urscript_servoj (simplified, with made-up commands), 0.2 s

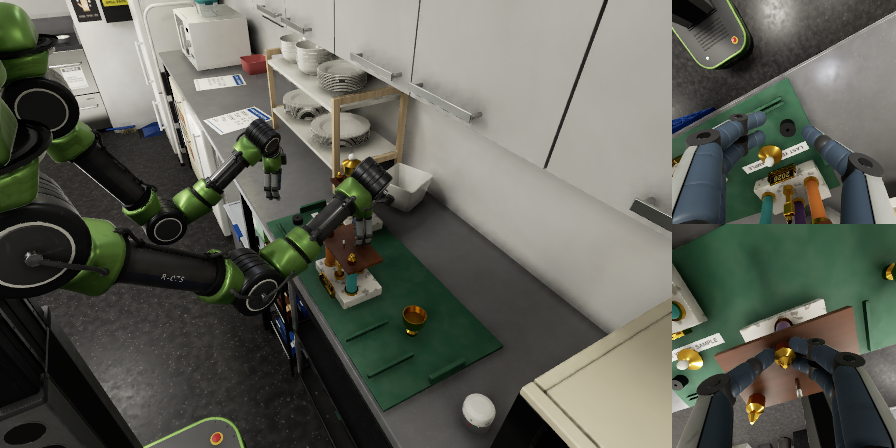R joints -15 38 73 33 -89 126, 677 1 1159, 0 -1 -100, -26 -96 1, 15, tips 0 -18 145, 12 14 146, -12 15 146. L joints 8 16 106 -29 -93 -140, 567 342 1142, 0 0 -100, 55 84 0, 39, tips 0 28 145, 12 -28 147, -12 -28 146. Torso joints 827. Base. Camera 240 -701 1856, 36 70 -62, 89 -47 -1
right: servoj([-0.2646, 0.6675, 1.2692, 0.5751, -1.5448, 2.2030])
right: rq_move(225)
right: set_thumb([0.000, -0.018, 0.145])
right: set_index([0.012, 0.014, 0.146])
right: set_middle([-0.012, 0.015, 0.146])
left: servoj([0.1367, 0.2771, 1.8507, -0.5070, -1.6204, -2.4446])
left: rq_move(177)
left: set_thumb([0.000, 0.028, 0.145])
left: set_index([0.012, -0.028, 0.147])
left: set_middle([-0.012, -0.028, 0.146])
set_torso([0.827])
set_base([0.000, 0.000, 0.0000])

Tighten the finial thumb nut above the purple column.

right: servoj([-0.3189, 0.5858, 1.4107, 0.2245, -1.3335, 2.8147])
right: rq_move(255)
right: set_thumb([0.000, -0.007, 0.142])
right: set_index([0.012, 0.007, 0.144])
right: set_middle([-0.012, 0.006, 0.144])
left: rq_move(176)
left: set_index([0.012, -0.028, 0.146])
left: set_middle([-0.012, -0.027, 0.146])
set_base([0.000, 0.000, -0.0003])
